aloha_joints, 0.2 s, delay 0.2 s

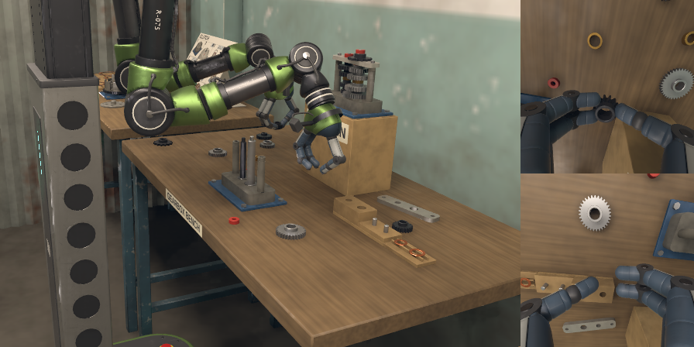R joints 15 -15 127 -32 -92 -125, 357 -348 125, -1 5 -100, -22 97 6, 19, tips 0 -18 130, 12 17 130, -12 17 130. L joints -28 -1 111 -22 -76 -147, 477 60 113, 0 0 -100, 99 12 0, 16, tips 0 17 129, 12 -16 131, -12 -16 131. Torso joints 739. Base. Camera -309 -1370 529, 43 84 -32, 89 -45 3
[-0.480, -0.020, 1.937, -0.383, -1.322, -2.565, 0.12, 0.000, 0.017, 0.129, 0.012, -0.016, 0.131, -0.012, -0.016, 0.131, 0.263, -0.261, 2.217, -0.559, -1.609, -2.178, 0.15, 0.000, -0.018, 0.130, 0.012, 0.017, 0.130, -0.012, 0.017, 0.130, 0.739, 0.000, 0.000, 0.000]

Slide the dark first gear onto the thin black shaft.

[-0.738, -0.068, 2.054, -0.491, -1.472, -2.414, 0.00, 0.000, 0.009, 0.126, 0.012, -0.008, 0.126, -0.012, -0.008, 0.127, 0.355, -0.089, 2.007, -0.659, -1.712, -1.955, 0.15, 0.000, -0.018, 0.130, 0.012, 0.017, 0.130, -0.012, 0.017, 0.131, 0.739, 0.000, 0.000, 0.000]
